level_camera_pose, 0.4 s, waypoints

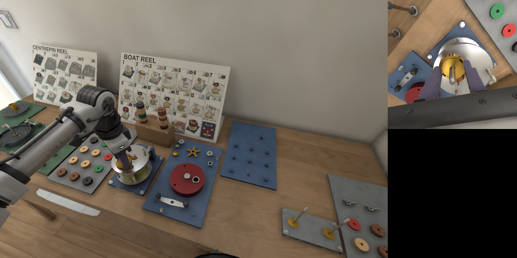R -227 473 365, 0 100 0, -67 0 74, 40. Base. Head 18 43. Camera 600, 0 68 73, 100 0 0
R443618341500600500433500574040 B500500500 E500500

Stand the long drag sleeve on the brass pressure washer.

R443616341500600500433500574029 E499500
